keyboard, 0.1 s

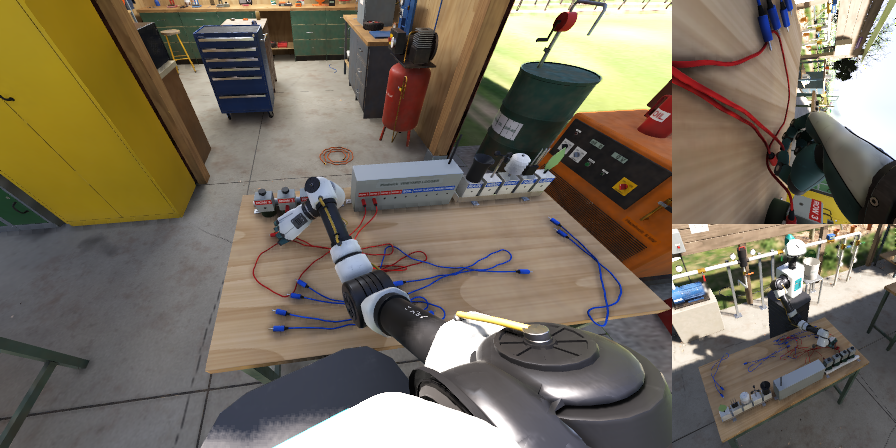R -174 603 483, -57 73 37, -55 0 -84, 0, tips 19 40 106, 21 53 107, 6 44 66, -10 42 59, -22 41 54. Base. Head -22 48. Camera 635, 0 75 66, 100 0 0

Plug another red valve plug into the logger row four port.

> thumb 1 1 0 ring -1 0 0
